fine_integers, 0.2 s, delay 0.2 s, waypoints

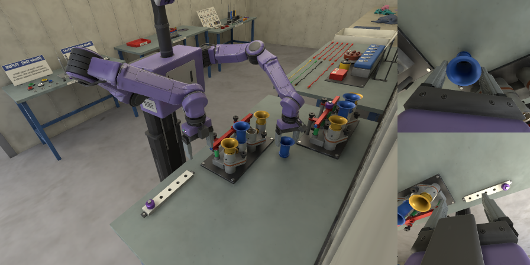R 439 -261 249, 0 0 -100, -24 -97 0, 84. L 614 143 86, 1 0 -100, -67 -74 -1, 73. Base. Camera 876 -712 781, -56 58 -59, 77 63 -10
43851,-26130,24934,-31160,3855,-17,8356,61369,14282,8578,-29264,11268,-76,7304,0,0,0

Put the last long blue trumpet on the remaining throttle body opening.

43826,-26161,24891,-31166,3857,-15,8288,61339,14218,10076,-29341,11287,19,6042,-1,0,1
